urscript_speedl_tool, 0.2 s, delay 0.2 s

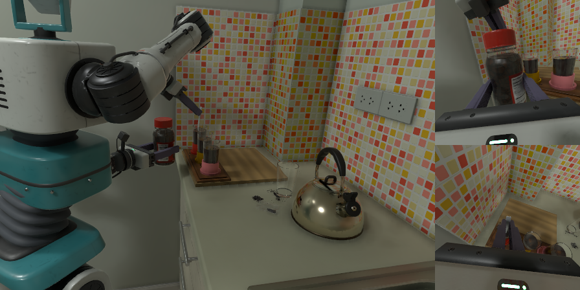R -68 235 1117, 65 67 37, 49 0 -87, 9. L -167 349 1006, 62 0 78, 78 0 -62, 74. Base. Camera 437, 2 32 95, 100 -5 0

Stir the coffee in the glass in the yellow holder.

speedl(in_tool([0.002, -0.025, -0.035, 0.00, 0.00, 0.00]), a=5) # right
rq_move(255) # right
speedl(in_tool([0.000, 0.000, 0.000, 0.00, 0.00, 0.00]), a=5) # left
rq_move(127) # left
set_base([0.000, 0.000, 0.00])
